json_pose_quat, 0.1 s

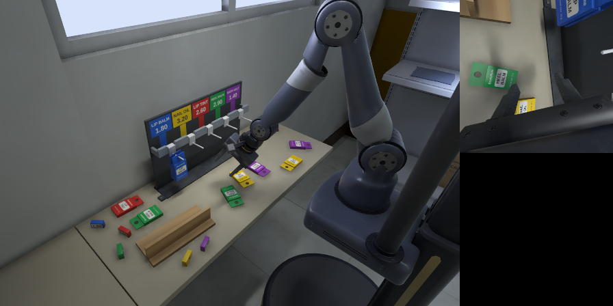R 470 186 116, 51 21 -83, 83 15 54, 64. Base. Camera -53 747 737, 54 -60 -59, -73 -68 2
{"arm": {"position": [0.470, 0.186, 0.116], "rotation": [0.137, 0.599, 0.747, 0.253], "gripper": 0.064}, "base": [0.000, 0.000, 0.000]}

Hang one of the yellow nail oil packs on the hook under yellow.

{"arm": {"position": [0.467, 0.159, 0.108], "rotation": [0.147, 0.469, 0.852, 0.182]}}
